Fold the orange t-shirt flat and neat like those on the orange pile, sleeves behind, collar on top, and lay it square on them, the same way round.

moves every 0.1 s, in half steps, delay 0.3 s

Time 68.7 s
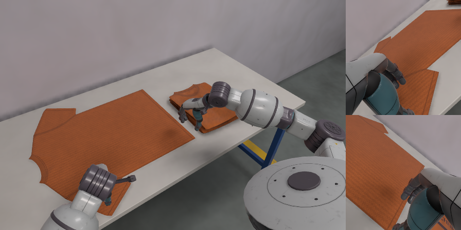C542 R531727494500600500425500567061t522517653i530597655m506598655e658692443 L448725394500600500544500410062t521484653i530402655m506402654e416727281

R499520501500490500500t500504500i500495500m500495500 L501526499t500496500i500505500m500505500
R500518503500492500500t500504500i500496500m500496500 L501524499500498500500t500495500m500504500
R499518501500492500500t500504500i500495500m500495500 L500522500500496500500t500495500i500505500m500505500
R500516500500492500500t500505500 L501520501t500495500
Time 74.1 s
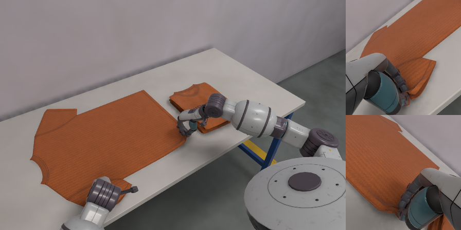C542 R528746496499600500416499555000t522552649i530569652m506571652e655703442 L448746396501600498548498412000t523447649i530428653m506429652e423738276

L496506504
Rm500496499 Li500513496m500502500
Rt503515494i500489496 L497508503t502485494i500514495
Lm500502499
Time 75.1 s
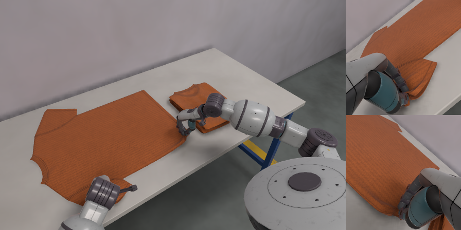C542 R526746497499600500416499555000t522553650i530565652m506569653e654703442 L447746398501600498548498412000t522447650i530429653m506433652e422738277

Rt503516494 Li500515495m500503499
Lt502483494
R499506501499502499500m500495498 L497500503499498499500t502483493
R499500501500504497500i499489496 L496486504i499515494
R497496503500506497500 L495472509t502482493m500503499
R499490501m501494498 L493462510500498500500
R497486503500506500500t503516493i499488495 L492456512500496500500i499516494
R497482503500508500500 L490454513500496500500
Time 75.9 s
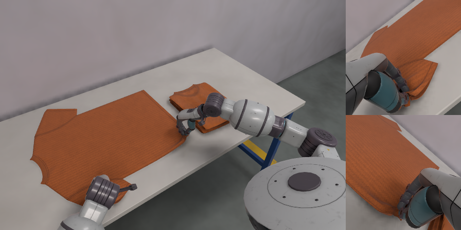C542 R526746497500600500417500556000t521554650i531566652m506569653e654702442 L447745398501600498548498412000t523447651i531429654m506434652e422738278

R496482504500508500500 L486450517500496500500i499517494
R496482507500506500500 L484450520t502482492m501504498
R495482509500508500500 L481448526500496500500
R495482509500508500500 L481448529t502481492
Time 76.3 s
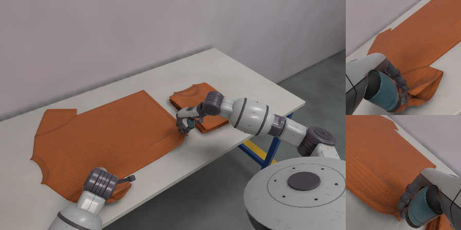C542 R526743498500600500420501560000t521554650i531566653m506567653e653701443 L445737401501600498550498413000t523446651i531429654m506434652e418733283

R493482510500508500500 L477448533500496500500e478454537
R492482512500508500500 L474450536501496501500e477440530
R489482512500510500500 L470452538501496501500e483454536
R489482512501510499500 L469454542503496500500e493480548
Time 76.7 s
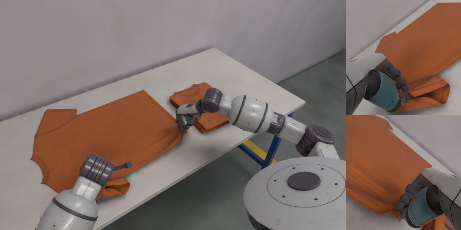C542 R525739499500600499423501564000t521555650i531566653m506567653e651699444 L442726406501600498552497415000t523447651i531429655m506434652e414726291

R490486513501510499500 L467460546501496499500
R491486516501508501500 L466464548500496500500
R489490514501508501500 L466470548500496500500
R488488516500508500500 L465472549501496501500
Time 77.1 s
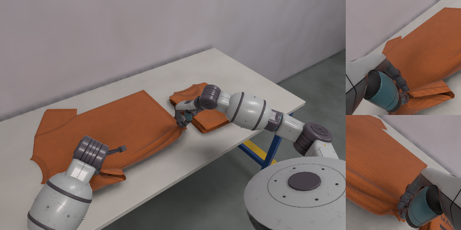C542 R523735502501600499427501569000t521555650i531566653m506567653e648697445 L436716413501600498555498416000t523447651i531429655m506434652e410717300

R486490515500510500500 L463478548501496501500
R489492514501508499500 L465484546501496501500
R489496514501508499500 L466488545501496501500
R489496514500508500500e483488503 L469490545
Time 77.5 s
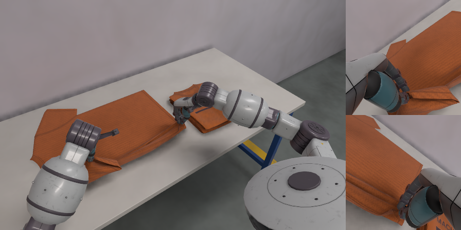C542 R521733505500600500432500573000t521555650i531566653m506567653e644696445 L429710423501600498557497418000t523447651i531429655m506434652e411717312

R490498513501506501500 L470496540501498501500
R493498513501506501500 L471500536501496501500
R493500510500506500500 L475502532
R492498509500506500500 L478502529
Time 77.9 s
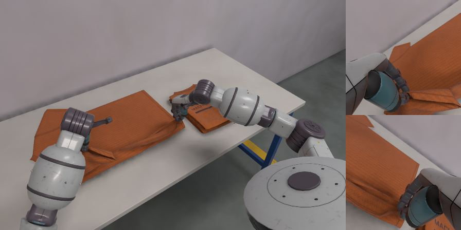C542 R518732508501600499436501577000t521555650i531566653m506567653e640694446 L421707433501600498559497419000t523447651i531429655m506434652e412716321

R495500506 L486502520
L493502510501498501500
hold
hold
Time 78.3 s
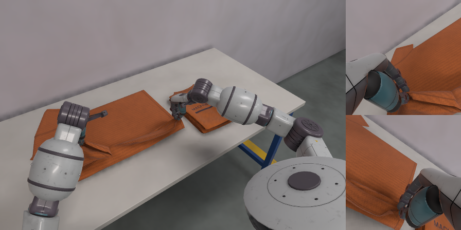C542 R517731510500600500439501580000t521555650i531566653m506567653e638693446 L416707440501600498561498420000t523447651i531429655m506434652e414716327

hold
L500500500
hold
hold
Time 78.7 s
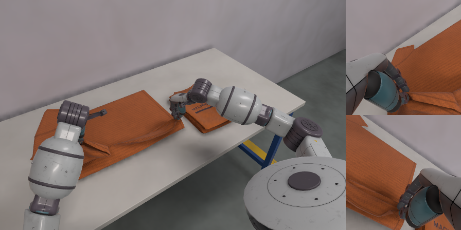C542 R516731511500600500440500580000t521555650i531566653m506567653e637693446 L415707441501600498561498421000t523447651i531429655m506434652e414716328

hold
hold
hold
hold
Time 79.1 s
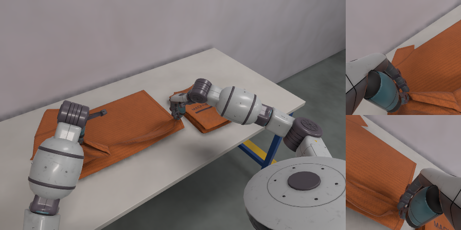C542 R516731511500600500440500580000t521555650i531566653m506567653e637693446 L415707441501600499561499421000t523447651i531429655m506434652e414716328

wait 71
R499500501 L499500501
R497500503499502499500 L493502510499500499500
R496500507497504497500 L485506522497500497500
R493502510496504496500 L478510532497498497500
R493504513494504497500 L474512536497496497500
R490504513494504497500 L473514538496498496500
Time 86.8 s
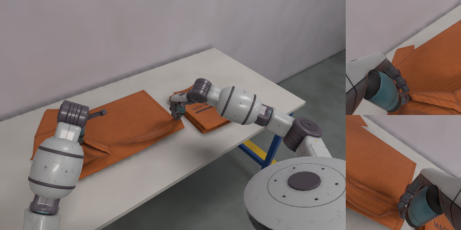C542 R516731511500600500440501580000t521555650i531566653m506567653e637693447 L415707441501600498561498421000t523447651i531429655m506434652e414716328

R490504513494506497500 L471514539496498496500
R490504513496506496500 L471520539496496496500
R492506514496506496500 L471524539497496497500
R490508513496506496500 L471528539497496497500
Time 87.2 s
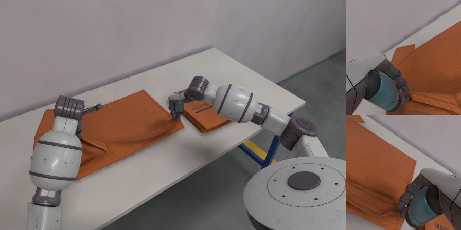C542 R515732513502600496442504582000t521555650i531566653m506567653e632692447 L411709447503600496562495422000t523447651i531429655m506434652e416716335

R493510513494508497500 L471530539496496496500
R492510512493508496500 L473534538496496496500
R493512513493506496500 L474536536496496496500
R492512512494506495500 L475538532496496496500
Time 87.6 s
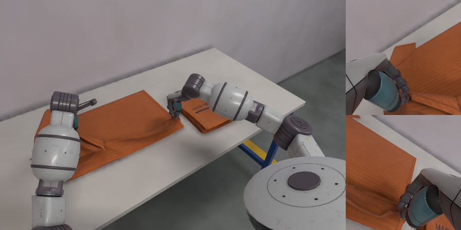C542 R513733516505600492446510584000t521555650i531566653m506567653e626692447 L404714456507599492564489424000t523447651i531429655m506434652e419716343

R493512510494506495500 L478542532496498496500
R493512510494508495500 L480542527494498497500
R495514509494506497500 L482542525494496497500
R496514507494506497500 L485542522497496497500
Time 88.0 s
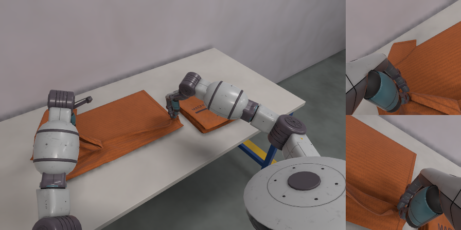C542 R512736518507599486451516586000t521555650i531566653m506567653e620691447 L399721463512599488565483426000t523447651i531430655m506434652e422716350

R496512507496506496500 L488544519497496497500
R495512506496506496500 L488542516497498497500
R497512506496504496500 L488540513497498497500
R499512504497504497500 L492536512497498497500
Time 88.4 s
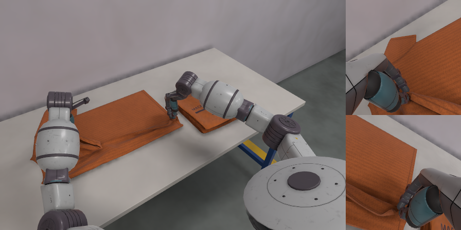C542 R511738519509598482455520587000t521555650i531566653m506567653e615691447 L395729468515598485566479428000t523447651i531430655m506434652e425716355

R499508504497504497500 L497530509
L497518503499498499500
R500502500
hold
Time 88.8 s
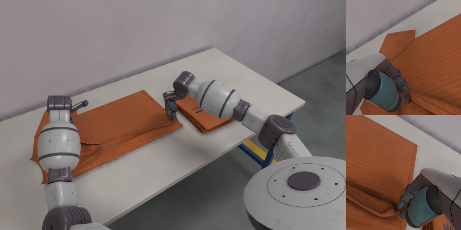C542 R510741520511597478459525588000t521555650i531566653m506567653e610691446 L393738471518597482567475430000t523447651i531430655m506434652e427717358

hold
hold
hold
hold
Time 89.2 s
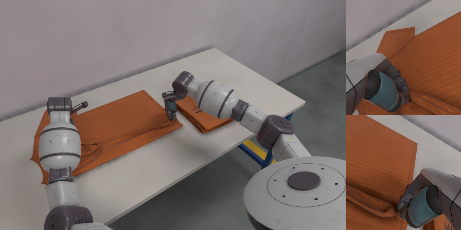C542 R510741521511597477460526588000t521555650i531566653m506567653e609691446 L392741471519597482567474431000t523447651i531430655m506434652e427718359

R507500498 L504500501 B501500501
R515500495499502501500e521496504 L513500501500502500500 B504500503
R524500492 L520500502e497500494 B507500506
R529500489500504500500 L524502504500504500500 B510500508
R535502487 L528502502500504500500 B512499510
R542500485500504500500 L534502502500504500500 B514499511
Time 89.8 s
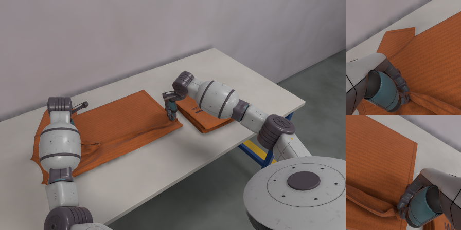C542 R510741520511597477460526588000t521555650i531566653m506567653e610691447 L393740471518597482567474431000t523447651i531430655m506434652e427718359

R547502484499506501500 L540498503500504500500 B515499512
R548500483497506500500 L540498503500506500500 B516500512
R547500482499504499500 L538502502 B516500512
R543498484499504499500 L535502502499504499500 B515500512
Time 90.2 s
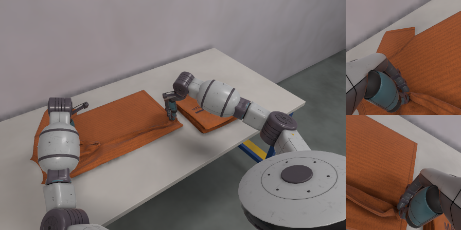C542 R510741520511597477460525588000t521555650i531566653m506567653e615692453 L393741471518597482568474431000t523447651i531430655m506434652e424719358

R540500484 L532500502499504499500 B513499511
R534500487500504500500e538498500 L528498501500504500500 B511499509
R527500488e528496501 L521498500500504500500 B509500507
R517500492 L514498501 B506500505
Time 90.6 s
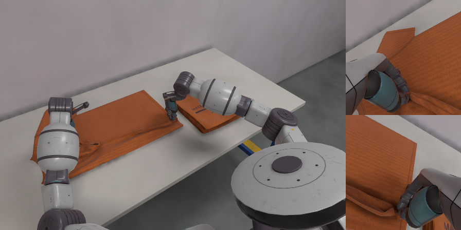C542 R510741521511597477460525588000t521555650i531566653m506567653e619694461 L393741472518597482568475431000t523447651i531430655m506434652e421722358

R507500496 L506500500
R504498499497502500500 B501500501
R506498498 L504498499 B501500501
R507498496 L506500500 B502500502
